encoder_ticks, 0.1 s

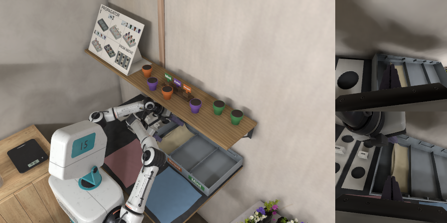R joints 127 -9 -111 70 -80 81 75, 556 50 946, 52 -19 -83, -7 -98 17, 2. L joints 101 18 -92 51 -73 52 37, 743 43 943, 53 -50 -68, -6 -83 56, 2. Torso joints 195. Base. Camera -229 -747 2153, 55 51 -66, 68 -74 -1
3489,1944,781,2842,1137,2975,2901,2,3197,2253,1003,2627,1212,2634,2470,2,195,0,0,2048

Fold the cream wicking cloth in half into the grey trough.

3475,1914,776,2807,1139,2984,2890,2,3206,2248,984,2627,1192,2646,2470,1,195,0,0,2048
